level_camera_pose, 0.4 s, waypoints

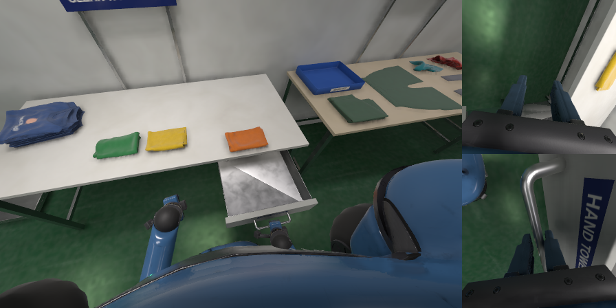R 216 877 174, 13 87 48, -19 -45 87, 21. L -234 707 231, -19 85 49, -31 -53 79, 40. Base. Head -12 55. Camera 1596, 0 82 57, 100 0 0
R554719294513587548481455587021 L441677308481585549469447579040 B500500500 E500500

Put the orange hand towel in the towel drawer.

R553713290513587548482455587035 L442677308
